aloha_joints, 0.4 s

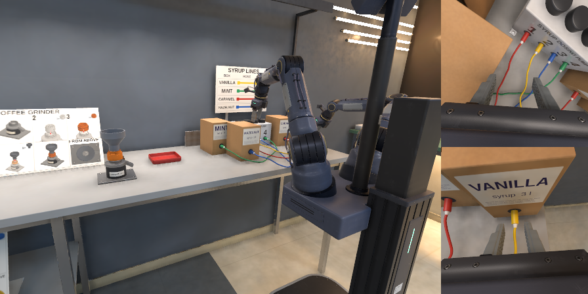R joints -111 -48 -105 89 -77 49 17, 585 -431 988, 58 0 -81, 0 -100 0, 32. L joints -38 44 -25 63 -4 64 49, 607 32 1096, 30 -6 -95, 45 -87 20, 60. Torso joints 523. Base. Camera -519 857 1293, 85 -45 -26, -46 -89 3
[-0.670, 0.768, -0.439, 1.108, -0.078, 1.115, 0.850, 0.55, -1.940, -0.837, -1.837, 1.552, -1.340, 0.855, 0.304, 0.29, 0.523, 0.000, 0.000, 0.000]

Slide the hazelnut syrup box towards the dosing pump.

[-0.548, 0.720, -0.444, 1.075, 0.042, 1.244, 0.939, 0.55, -1.871, -0.791, -1.786, 1.599, -1.303, 0.858, 0.291, 0.32, 0.523, 0.000, 0.000, 0.000]
